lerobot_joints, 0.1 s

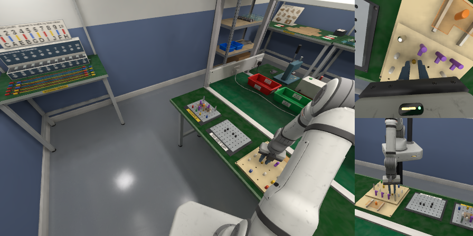R joints 20 46 110 0 24 -9, 528 -167 793, -1 0 -100, -19 -98 0, 21. Torso joints 518. Base. Camera 0 175 1551, 66 22 -72, 31 -95 0
{"j1.pos": 19.6, "j2.pos": 45.9, "j3.pos": 110.1, "j4.pos": -0.3, "j5.pos": 24.4, "j6.pos": -8.6, "grip.pos": 19, "t1.pos": 518.4, "forward.pos": 0.0, "left.pos": 0.0, "turn_left.pos": 0.0}

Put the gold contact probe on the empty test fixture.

{"j1.pos": 19.6, "j2.pos": 46.4, "j3.pos": 110.0, "j4.pos": -0.3, "j5.pos": 24.1, "j6.pos": -8.5, "grip.pos": 19, "t1.pos": 518.4, "forward.pos": -0.1, "left.pos": 0.0, "turn_left.pos": 0.0}
